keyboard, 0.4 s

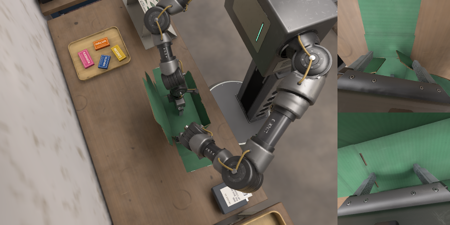R -41 1310 529, -5 100 -1, 30 0 -95, 104. L 21 1253 328, -8 98 15, -99 -6 -11, 109. Base. Camera 1325, -6 94 35, 100 6 0

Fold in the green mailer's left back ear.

L> f13 w36 k2 q7 l2 x14
